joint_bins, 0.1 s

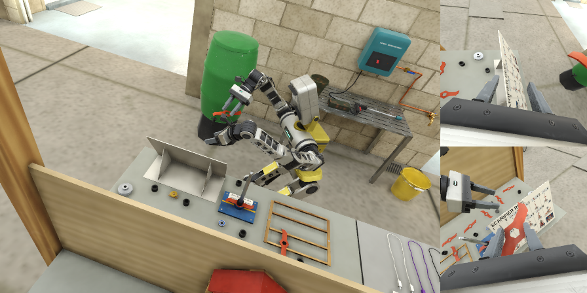R joints 134 1 -91 49 -71 73 21, 544 77 443, 61 41 -68, 56 -83 0, 41. L joints 119 26 -81 33 -67 84 -31, 637 211 386, 50 -53 -68, -73 -69 0, 60. Torso joints 253. Base. Camera 921 1098 1169, -26 -70 -66, -97 19 18

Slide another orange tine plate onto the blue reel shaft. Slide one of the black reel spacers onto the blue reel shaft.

128 129 128 128 128 128 128 72 128 127 128 128 128 128 128 139 128 129 128 140
